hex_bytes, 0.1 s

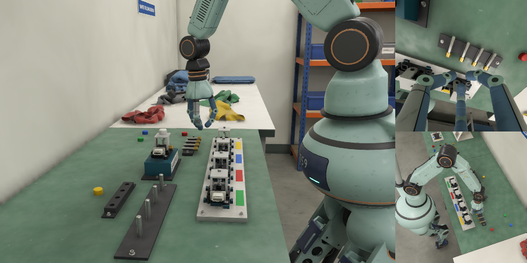R 9 281 1089, 7 100 1, 26 -3 97, 20, tips 0 -19 146, 16 9 145, -15 9 145. Base. Camera 364, 0 27 96, 100 2 0

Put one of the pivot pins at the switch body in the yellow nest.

81A7F08718077F8921D54800800800800800800800800800800800800
